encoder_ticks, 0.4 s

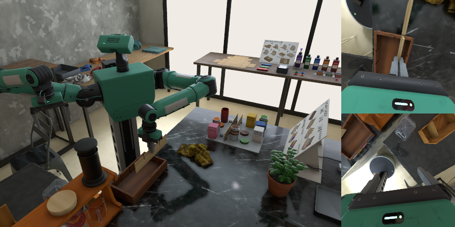R joints 6 114 21 117 -56 102 -147, 384 -429 355, 0 0 -100, 0 -100 0, 110. L joints 101 12 -96 98 -80 85 24, 516 -50 138, -1 1 -100, 87 50 0, 3. Torso joints 668. Base. Camera 1383 -400 863, -77 41 -49, 49 87 -3
2119,3347,2288,3374,1416,3204,380,110,3193,2187,953,3161,1136,3018,2325,3,668,0,0,2048

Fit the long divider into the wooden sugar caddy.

2118,3349,2290,3375,1418,3202,382,110,3176,2057,948,3021,1132,3008,2314,0,668,0,0,2048
